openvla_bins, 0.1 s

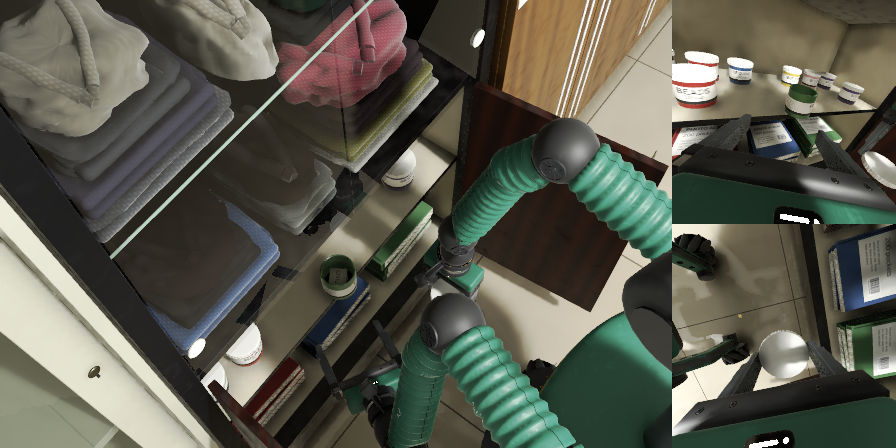R 233 142 1600, 7 48 87, -77 -53 35, 77. L 26 224 1502, -35 -60 72, 92 -38 13, 110. Base. Camera 1858, -8 -49 -87

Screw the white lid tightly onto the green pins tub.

127 118 111 126 112 98 155 129 124 130 128 127 126 254 128 128 128
